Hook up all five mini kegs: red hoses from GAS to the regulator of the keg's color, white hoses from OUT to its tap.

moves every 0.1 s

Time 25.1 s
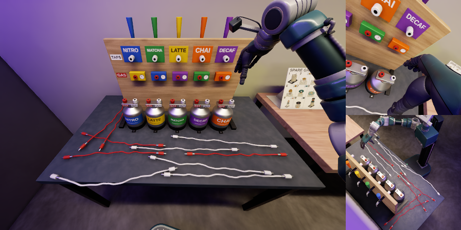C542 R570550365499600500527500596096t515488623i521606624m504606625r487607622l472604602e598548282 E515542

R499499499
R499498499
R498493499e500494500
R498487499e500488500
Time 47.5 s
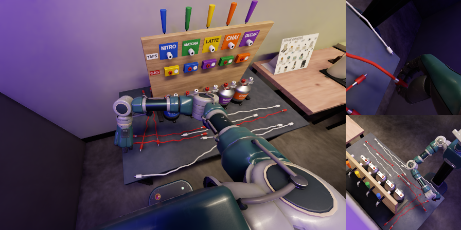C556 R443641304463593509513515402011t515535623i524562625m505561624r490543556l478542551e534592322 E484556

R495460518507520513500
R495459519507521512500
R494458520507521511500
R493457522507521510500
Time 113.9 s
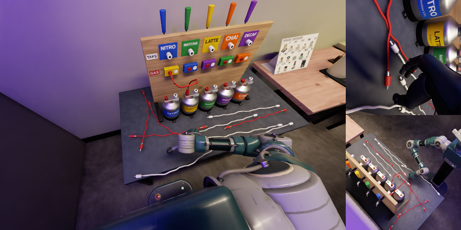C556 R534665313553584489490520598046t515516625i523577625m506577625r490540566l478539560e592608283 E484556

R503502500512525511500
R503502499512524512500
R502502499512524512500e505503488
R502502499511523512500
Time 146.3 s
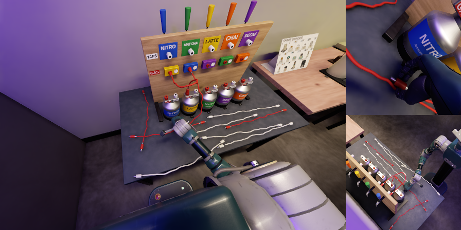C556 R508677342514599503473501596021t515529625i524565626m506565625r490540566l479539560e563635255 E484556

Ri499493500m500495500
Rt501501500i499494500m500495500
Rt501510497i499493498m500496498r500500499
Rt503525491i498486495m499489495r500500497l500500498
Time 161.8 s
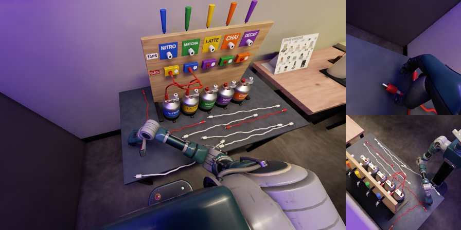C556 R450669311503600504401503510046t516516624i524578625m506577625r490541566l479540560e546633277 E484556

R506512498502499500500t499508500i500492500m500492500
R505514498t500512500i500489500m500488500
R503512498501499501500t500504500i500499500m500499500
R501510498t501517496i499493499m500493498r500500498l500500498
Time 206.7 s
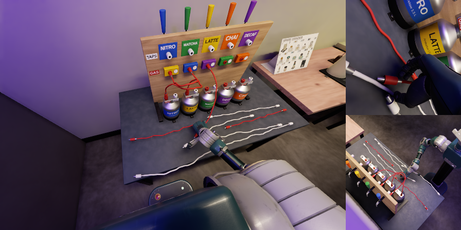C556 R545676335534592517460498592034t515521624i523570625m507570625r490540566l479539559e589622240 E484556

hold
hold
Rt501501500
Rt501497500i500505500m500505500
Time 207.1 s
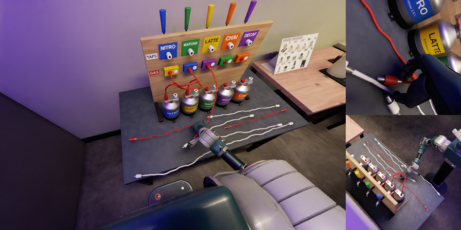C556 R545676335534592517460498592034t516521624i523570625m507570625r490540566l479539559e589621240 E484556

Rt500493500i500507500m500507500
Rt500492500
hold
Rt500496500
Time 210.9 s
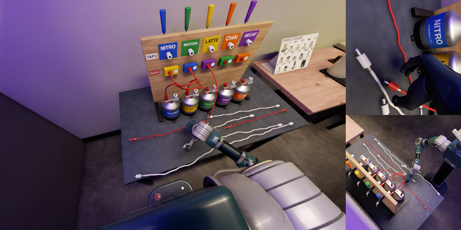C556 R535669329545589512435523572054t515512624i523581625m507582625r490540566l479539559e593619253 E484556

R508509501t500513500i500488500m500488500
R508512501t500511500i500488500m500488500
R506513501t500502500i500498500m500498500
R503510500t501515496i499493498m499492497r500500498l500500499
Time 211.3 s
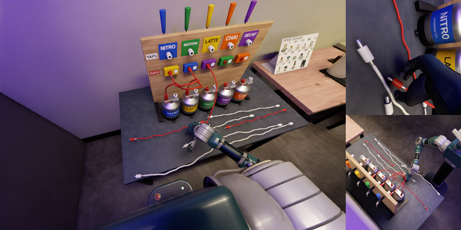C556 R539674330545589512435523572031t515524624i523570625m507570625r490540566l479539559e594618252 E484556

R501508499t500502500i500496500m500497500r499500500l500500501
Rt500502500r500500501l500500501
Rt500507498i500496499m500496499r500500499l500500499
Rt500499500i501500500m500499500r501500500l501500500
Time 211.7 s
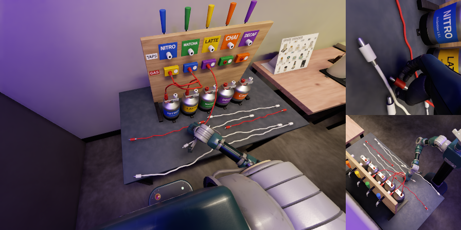C556 R539676330545589512435523572020t515530623i523564625m506565625r490540566l479539560e594618252 E484556

R499500500t501506499i500496499m500496499r500500499l500500499
R499501500t501507499i500496500m500496499r500500497l500500497
R499502499t501507498l500500497
Rt500505499r500500497
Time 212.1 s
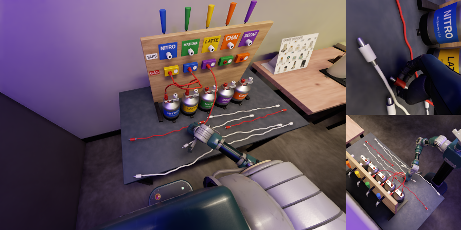C556 R539676330545589512435523572014t515533623i523562625m506562624r490540563l479539556e593618252 E484556

Rt500502500i500499500m500498500r500500497l501501498
Rt500501500m500499500l501501498
Rt501500500i500501500r500501498l500501498
Rt501500500m499500500
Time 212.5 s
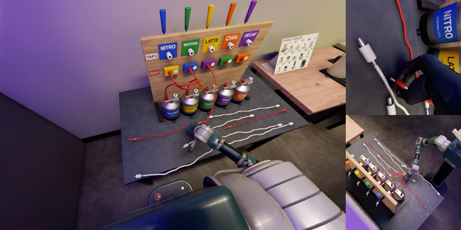C556 R539676330545589512435523572015t515531624i523562625m506562625r490541560l479540554e593618252 E484556

Rt501499500r500501501l500500501
Rt501503499m500499500r500500502l500499502
R499502499t502516495i499494498m500493497
Rt504529488i498487496m500487494r499501499l500500499
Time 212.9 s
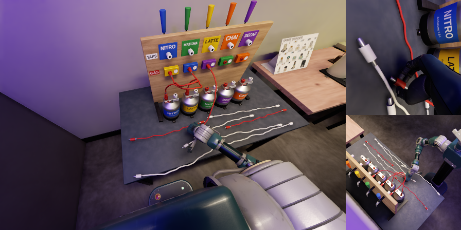C556 R539676330545589512435523572013t515533623i523561624m506562624r490541562l478539556e593618252 E484556

R499502499t505536482i498483493m499483491r500500497
Rr500500497l501501498
Rt506535482i498483493m499482491r500501497l501501498
Rr500501498l500501498
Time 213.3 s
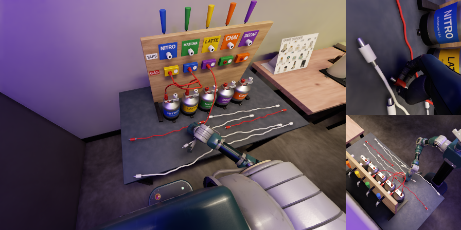C556 R539676330545589512435523572011t515534623i524560624m505561624r490542558l479541553e593618252 E484556

Rr500501498l500501498
hold
hold
R499497499m500483492r499501499l500500499
R498491499
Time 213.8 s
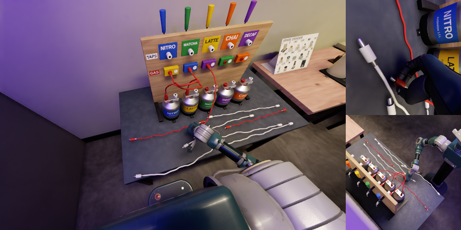C556 R539676330545589512435523572011t516534623i524560624m507561624r490542557l478541551e593618252 E484556

R500484502
R504479505
R510477510502500499500
R516476516505500498500
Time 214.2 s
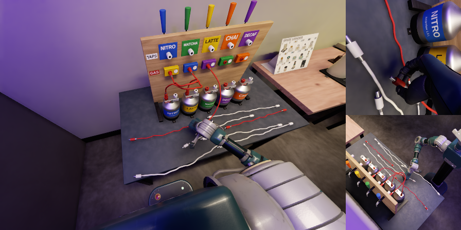C556 R542667333545588514435522572011t516534623i524560624m508560624r490543556l478541551e596615254 E484556

R522474520508500495500
R526473522511501493500t504534483
R529472524514502490500
R530471525516502488500
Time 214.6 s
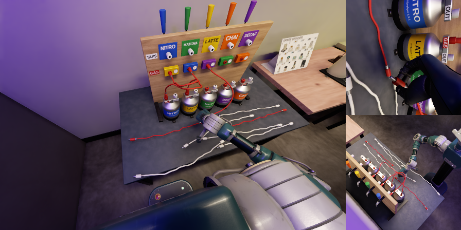C556 R554655344556578528439517577011t516534623i524560624m508560624r490543556l478541551e601610256 E484556

R532471525516503486500
R532471525516504485500
R529472528516505484500t504533483i497484494m498484492
R524472533516506483500
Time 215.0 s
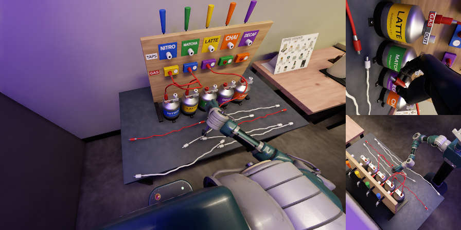C556 R568641357573555539447510584011t517534623i524560624m508560624r490543556l478541551e603608258 E484556

R519474537516507482500
R515475540516507482500
R513476543515507481500t503532485
R512478543515508481500
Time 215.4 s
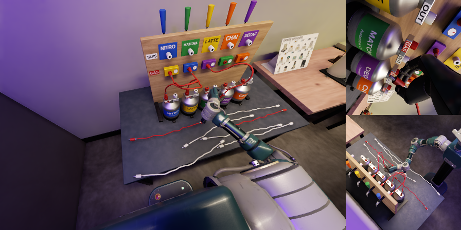C556 R577629375589523539459503591011t518534623i525561625m508560624r490543556l478541551e594614267 E484556

R511480542514508482500t502531485i496484494m497486493e476508531
R511482539513507483500e478503532
R512485536510506486500i497484494
R511488533507505489500
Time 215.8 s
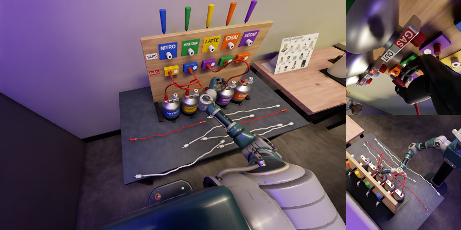C556 R582622390595498531469496595011t518534623i523561625m506559624r490543556l478541551e584616281 E484556

R512493527505503493500
R512498521503501496500
R511503513
R509506506501500499500
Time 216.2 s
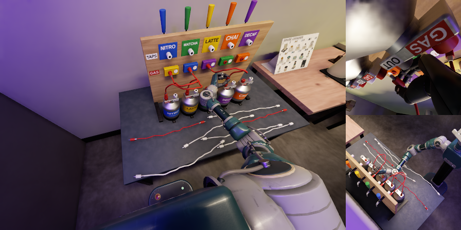C556 R588621400596489527472494596011t518534623i524561625m506559624r490543556l478541551e580615288 E484556

R505504501
Rt500531486m499488494
R499499499
hold
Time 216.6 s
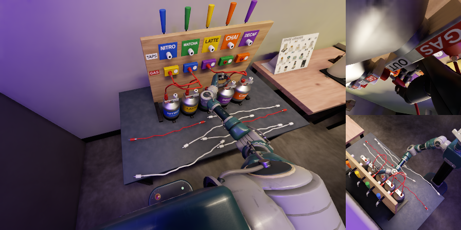C556 R589622401596489527472493596011t518535623i524561625m506559624r490543556l478541551e580615288 E484556

hold
R500499497498494499500
R500499496497487498500t499530485
R502499495497485498500
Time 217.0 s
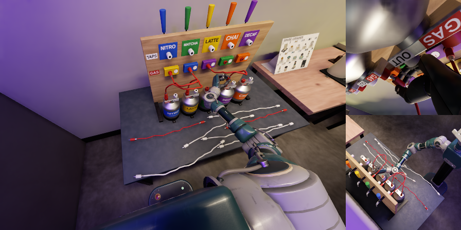C556 R589622400591488539460496592011t518535623i524561625m506559624r490543556l478541551e585613285 E484556

R501499495496485498500
R500499496496485498500
R500499496497484498500
R501499496497484498500
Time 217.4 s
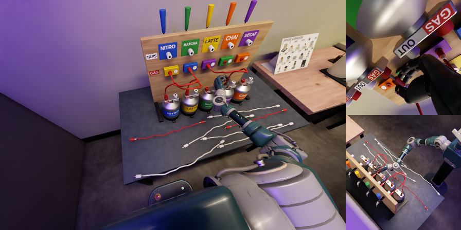C556 R589622400581488558442502582011t518535623i524561625m506559624r490543556l478541551e596606279 E484556

R502499496497485498500
R502498496497485498500
R502498496496485497500
R502498496496485497500e517477495
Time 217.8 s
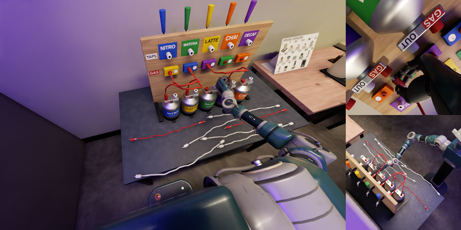C556 R589622399563489577423509564011t518535623i524561625m506560624r490543556l478541551e605597274 E484556

R501499496497486498500e513481497
R501499497498492499500
Rt498530485
hold
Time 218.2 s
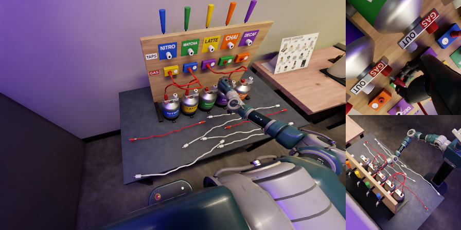C556 R589622399554490583417511555011t517535623i524561625m506560624r490543556l478541551e609591273 E484556

R498499499500500500500
hold
hold
R499499499503500504500
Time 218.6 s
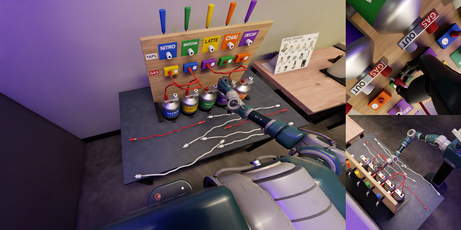C556 R589622399554490583417510555011t515535623i524561625m506560624r490543556l478541551e609591273 E484556

R498500499506500508500
R498503499505500506500
R499504499
R499505499
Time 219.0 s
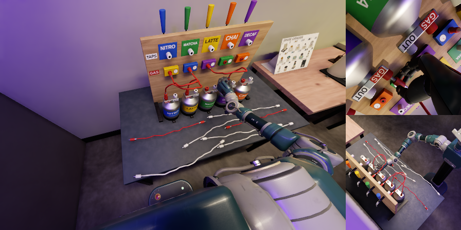C556 R589623399555490583417501555011t515535623i524561625m506560624r490543556l478541551e607596273 E484556

R499505499
hold
R499501498
hold
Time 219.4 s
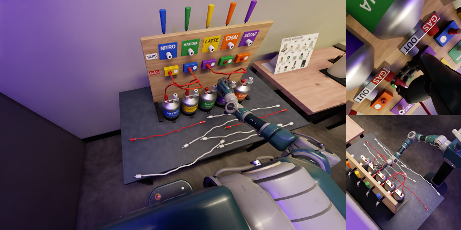C556 R589625400555489583417501555011t515535623i524561625m506561624r490543556l478541551e606597273 E484556

hold
hold
R500503498500500501500
R500506498501500502500t502530485
R501510497
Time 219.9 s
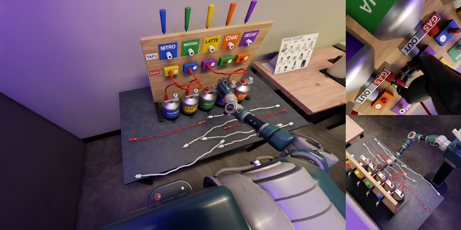C556 R589625400555489583417498555011t514535623i524561625m506561625r490543556l478541551e606597273 E484556

R501514497499500500500
R501514497
R501516497
Rt506530485m499484492
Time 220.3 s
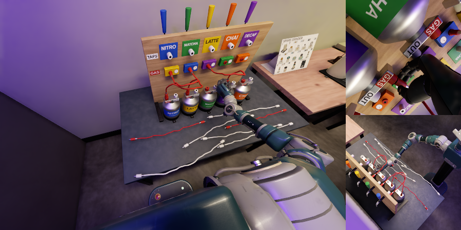C556 R590627400555488583417498555011t512536622i523561625m506562625r490543556l478541551e605599274 E484556

R502514497
Rt507530485i497483493
hold
hold
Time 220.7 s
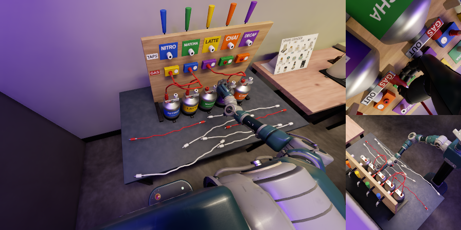C556 R590628400555488583417498555011t512536622i521562625m504562625r490543556l478541551e605599274 E484556

Rt507531484i499480492m501482491
Rt507532483
Rm501481491
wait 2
R499504499
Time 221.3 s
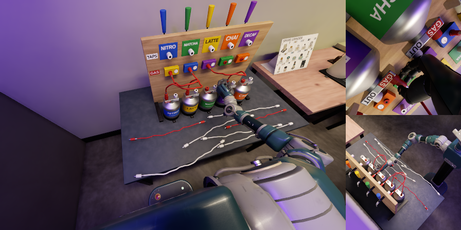C556 R590628400555488583417498555010t512536622i523562625m502562625r490543556l478541551e605599274 E484556

R498499499
R498499499
R499500499
hold
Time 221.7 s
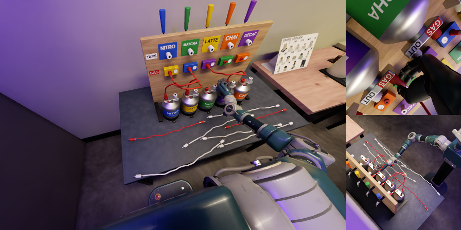C556 R589628400555490583417499555010t514536623i523562625m502561625r490543556l478541551e605599273 E484556

Ri498481492m503483491
hold
R499499499t505532484
R500499499
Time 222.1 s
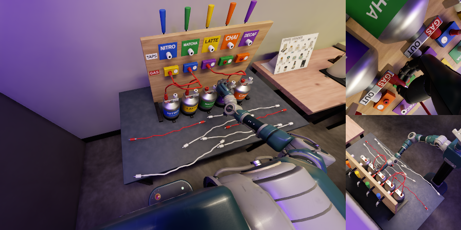C556 R589627400555490583417499555010t515536623i525561625m507561625r490543556l478541551e605599273 E484556

Rt503531484i496483493m499484492
hold
Rt503530485
hold
Rt502523490i498487495m499488494
Rt500508498i500496499m500496499
Rt500499500i500501500m500501500
R499499499t500499500i500501500m500501500
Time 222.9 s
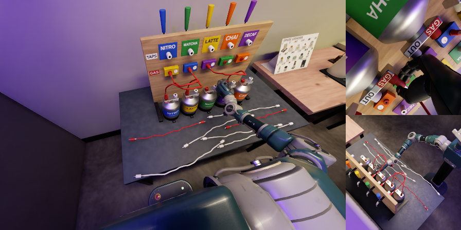C556 R589628399555490583417499555014t515534623i524563625m507563625r490543556l478541551e605598273 E484556

Rt500499500i500502500m500502500
Rt500499500i500502500m500502500
Rt500494500i500506500m500506500r500499501l500499501
Rt500486501i500513500m500511500r500498504l501498503
Rt500484501i500518500m500512500r500499503l501498505
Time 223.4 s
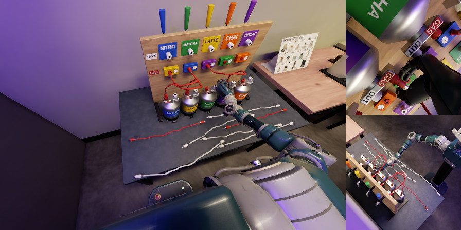C556 R589628399555490583417499555026t515528624i523569625m507569625r490542558l478540552e605598273 E484556

Ri500517499r500499507
Rt500495500i500513499
Rr500499505l500500502
Rr500500502l500500502
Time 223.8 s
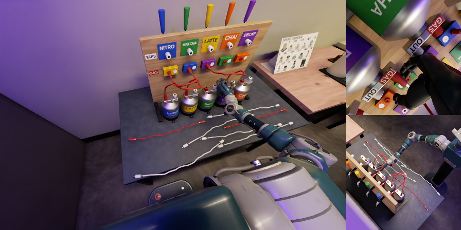C556 R589628399555490583417500555048t515517624i523582625m507577625r490540564l479539556e604598273 E484556

Rr500500502
R493499497i500504499l501500502
R490500491i500503500
R487501484i500503500
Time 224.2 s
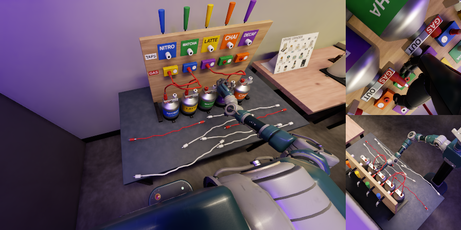C556 R589627398555489583417499555047t515516624i523580625m507577625r490540566l479539559e605598272 E484556

R492502480500500501500l500500501
R503504479500501501500i502504500
R520504479502502504500
R535501478504504507500i501498500
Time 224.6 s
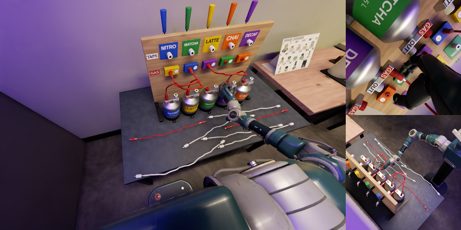C556 R595628389557491582418494557049t515517624i524584625m507577625r490540566l478539560e610594267 E484556

R540501476506506511500i500494500
R534501475507508513500
R518503478506507512500
R499504483505506511500
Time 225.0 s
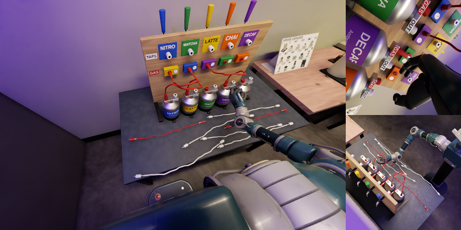C556 R606630380566495575426475563046t515516624i524578625m507577625r490540566l478539560e612591262 E484556

R476507487505508515500
R459508488505510520500
R447508489504511523500e470545494
R441508490502510524500e464545498
